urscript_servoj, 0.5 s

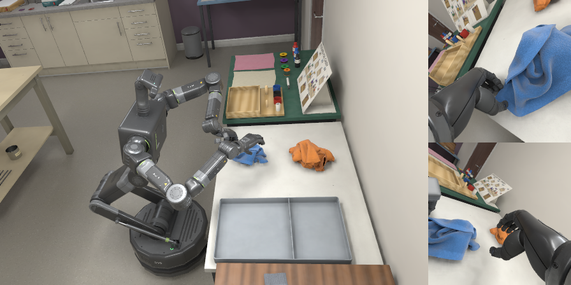R joints 83 39 -63 96 81 -40 -4, 609 -32 152, 29 41 -87, 49 71 50, 50, tips 15 14 125, 21 79 125, 4 79 126, -12 80 121, -28 82 109. L joints 111 28 -111 120 67 -100 140, 458 139 16, 0 0 -100, -67 -74 0, 31, tips 15 -23 125, 21 -69 126, 4 -70 125, -12 -70 122, -27 -72 109. Torso joints 168. Base. Camera 801 -1432 1305, -21 76 -61, 98 17 -13
servoj([1.4557, 0.6738, -1.1036, 1.6823, 1.4176, -0.6965, -0.0634]) # right
rq_move(121) # right
set_thumb([0.015, 0.014, 0.125]) # right
set_index([0.021, 0.079, 0.125]) # right
set_middle([0.004, 0.079, 0.126]) # right
set_ring([-0.012, 0.080, 0.121]) # right
set_little([-0.028, 0.082, 0.109]) # right
servoj([1.9457, 0.4870, -1.9309, 2.0988, 1.1612, -1.7477, 2.4435]) # left
rq_move(172) # left
set_thumb([0.015, -0.023, 0.125]) # left
set_index([0.021, -0.069, 0.126]) # left
set_middle([0.004, -0.070, 0.125]) # left
set_ring([-0.012, -0.070, 0.122]) # left
set_little([-0.027, -0.072, 0.109]) # left
set_torso([0.168])
set_base([0.000, 0.000, 0.0000])

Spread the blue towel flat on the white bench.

servoj([1.4564, 0.6729, -1.1035, 1.6810, 1.4182, -0.6970, -0.0641]) # right
set_ring([-0.012, 0.080, 0.122]) # right
servoj([1.9423, 0.4868, -1.9346, 2.0971, 1.1565, -1.7464, 2.4443]) # left
rq_move(218) # left
set_thumb([0.015, -0.032, 0.125]) # left
set_index([0.021, -0.058, 0.126]) # left
set_middle([0.004, -0.060, 0.125]) # left
set_ring([-0.012, -0.061, 0.122]) # left
set_little([-0.028, -0.062, 0.109]) # left
set_base([0.000, 0.000, 0.0001])
